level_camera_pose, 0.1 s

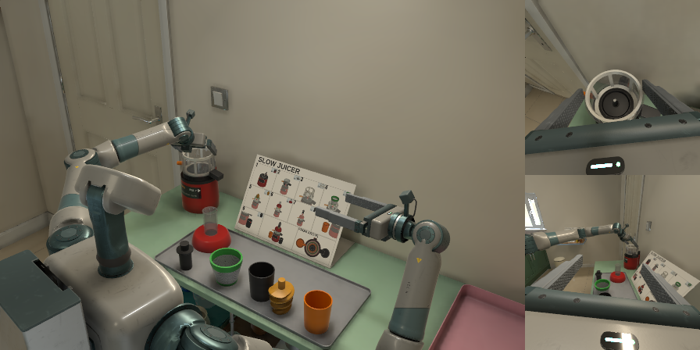R 195 652 1090, -75 7 66, 67 14 73, 128. L -253 803 1758, 13 65 75, 98 0 -17, 128. Camera 1057, 0 46 89, 100 -1 0
R549663522425507566567514573128 L437701690513565575598500483128

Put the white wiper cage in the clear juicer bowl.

R549663523425507566567514573128
